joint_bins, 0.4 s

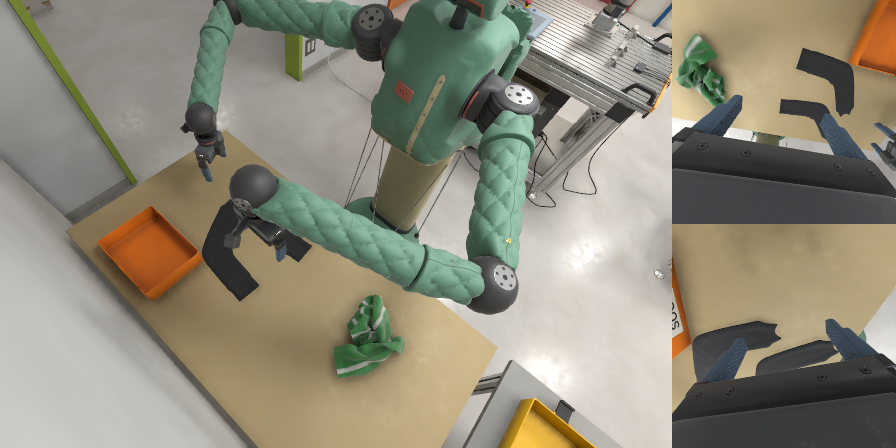R joints 64 73 -76 117 80 -81 104, 642 -429 944, 1 5 -100, -88 -48 -4, 110. L joints 89 27 -77 95 -90 102 -112, 797 11 1187, 0 0 -100, 0 -100 0, 110. Torso joints 749. Base. Camera 1015 335 1924, -44 -27 -86, -66 74 10

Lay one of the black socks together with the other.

144 123 112 130 125 129 141 255 128 128 128 128 128 128 128 255 127 128 128 128
